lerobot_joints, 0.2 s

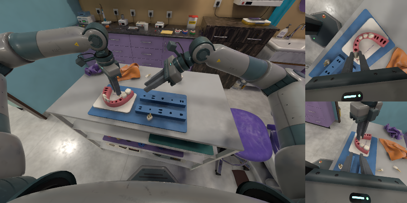R joints 81 36 -70 122 -85 59 -6, 498 46 177, 0 74 -68, 100 0 0, 28. L joints 99 46 -89 120 -81 93 -152, 513 211 124, 0 0 -100, 72 69 0, 20. Torso joints 651. Base. Camera 132 4 511, 63 3 -77, 5 -100 0
{"right_j1.pos": 81.1, "right_j2.pos": 35.7, "right_j3.pos": -70.4, "right_j4.pos": 121.9, "right_j5.pos": -84.6, "right_j6.pos": 58.6, "right_j7.pos": -5.8, "right_grip.pos": 22, "left_j1.pos": 99.4, "left_j2.pos": 46.0, "left_j3.pos": -89.0, "left_j4.pos": 120.2, "left_j5.pos": -80.8, "left_j6.pos": 93.4, "left_j7.pos": -151.7, "left_grip.pos": 16, "t1.pos": 651.2, "forward.pos": 0.0, "left.pos": 0.0, "turn_left.pos": 0.0}

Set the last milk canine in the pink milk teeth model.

{"right_j1.pos": 81.1, "right_j2.pos": 35.7, "right_j3.pos": -70.4, "right_j4.pos": 121.8, "right_j5.pos": -84.6, "right_j6.pos": 58.6, "right_j7.pos": -5.8, "right_grip.pos": 22, "left_j1.pos": 97.1, "left_j2.pos": 46.8, "left_j3.pos": -89.7, "left_j4.pos": 121.4, "left_j5.pos": -83.7, "left_j6.pos": 91.6, "left_j7.pos": -152.0, "left_grip.pos": 0, "t1.pos": 651.1, "forward.pos": 0.0, "left.pos": 0.0, "turn_left.pos": 0.0}
